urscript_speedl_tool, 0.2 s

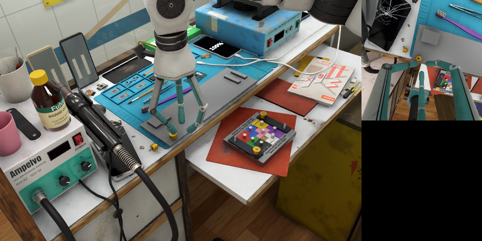R -39 511 574, 1 100 0, 87 -1 49, 26, tips 0 -19 200, 17 9 199, -17 9 200. Base. Camera 1339, -5 65 76, 100 8 0

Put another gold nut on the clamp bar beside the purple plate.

speedl(in_tool([0.035, -0.042, 0.032, 0.00, 0.00, -0.64]), a=5)
rq_move(218)
set_thumb([0.000, 0.000, 0.000])
set_index([0.000, 0.000, 0.000])
set_middle([0.000, 0.000, 0.000])
set_base([0.000, 0.000, 0.00])
